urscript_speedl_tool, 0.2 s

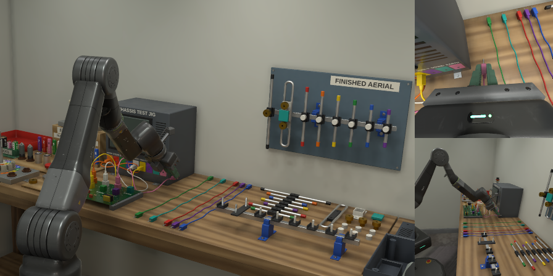R -95 584 1826, 41 74 53, 80 0 -60, 12. Base. Camera 644, 1 24 97, 100 -4 0

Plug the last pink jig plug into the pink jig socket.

speedl(in_tool([-0.045, -0.184, -0.108, 0.29, 0.00, -0.32]), a=5)
rq_move(255)
set_base([0.000, 0.000, 0.00])
